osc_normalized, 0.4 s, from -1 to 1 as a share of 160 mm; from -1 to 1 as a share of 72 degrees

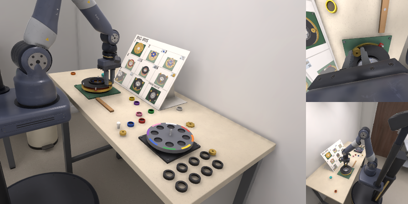R 401 39 62, 0 0 -100, -98 -21 0, 24. Base. Camera -102 -898 468, 59 68 -43, 78 -61 9

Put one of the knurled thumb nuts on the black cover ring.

[-0.002, 0.006, -0.001, 0.004, -0.010, -0.713, 1.00, 0.000, 0.000, 0.000]
